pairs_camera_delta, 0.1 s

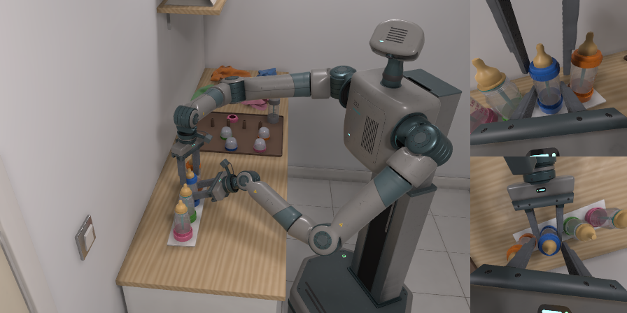R -170 77 1615, -1 82 57, -55 47 -69, 68. L -177 136 1655, -87 19 46, 30 -54 79, 58. Base. Camera 1111, 1 -82 -57

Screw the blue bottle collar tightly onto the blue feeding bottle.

R: position x=-1 y=+0 z=-1 rotation rx=+0.2 ry=-25.9 rz=-17.9 | L: position x=+0 y=+0 z=+0 rotation rx=+0.0 ry=+0.0 rz=+0.1 grip=-5 | base forward=+0 left=+0 turn_left=+0.0
